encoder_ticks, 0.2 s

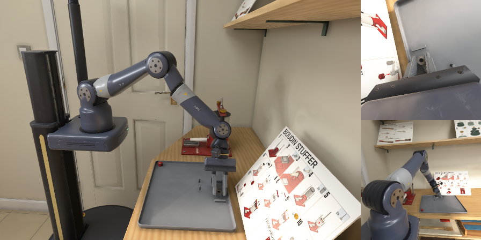R joints 18 72 56 -39 48 -83, 615 -291 23, 0 -50 -87, -100 -1 0, 24. Torso joints 555. Base. Camera 507 -1006 546, -5 94 -33, 100 6 2
2254,2870,2688,1605,2599,1103,24,555,0,0,2048

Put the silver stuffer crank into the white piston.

2254,2869,2690,1605,2599,1104,0,555,0,0,2048
